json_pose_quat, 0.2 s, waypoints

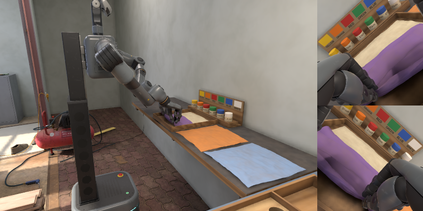R 407 -350 840, 9 0 -100, 100 3 9, 0, tips 16 37 125, 24 51 125, 6 50 125, -13 40 59. L 422 -176 840, 10 -2 -99, -99 11 -10, 0, tips 16 -39 125, 24 -52 125, 6 -51 124, -13 -40 60. Base. Camera -104 -1340 1218, 37 90 -25, 92 -39 -1
{"right": {"position": [0.407, -0.350, 0.840], "rotation": [0.032, 0.695, 0.718, 0.032], "gripper": 0.000, "thumb": [0.016, 0.037, 0.125], "index": [0.024, 0.051, 0.125], "middle": [0.006, 0.050, 0.125], "ring": [-0.013, 0.040, 0.059]}, "left": {"position": [0.422, -0.176, 0.840], "rotation": [0.032, -0.667, 0.743, -0.040], "gripper": 0.000, "thumb": [0.016, -0.039, 0.125], "index": [0.024, -0.052, 0.125], "middle": [0.006, -0.051, 0.124], "ring": [-0.013, -0.040, 0.060]}, "base": [0.000, 0.000, 0.000]}

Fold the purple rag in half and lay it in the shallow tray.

{"right": {"position": [0.409, -0.350, 0.844], "rotation": [0.033, 0.694, 0.718, 0.032], "thumb": [0.019, 0.062, 0.116], "index": [0.023, 0.037, 0.119], "middle": [0.006, 0.040, 0.119], "ring": [-0.013, 0.042, 0.056]}, "left": {"position": [0.423, -0.176, 0.843], "thumb": [0.019, -0.064, 0.115], "index": [0.023, -0.038, 0.121], "middle": [0.006, -0.042, 0.119], "ring": [-0.013, -0.042, 0.057]}}
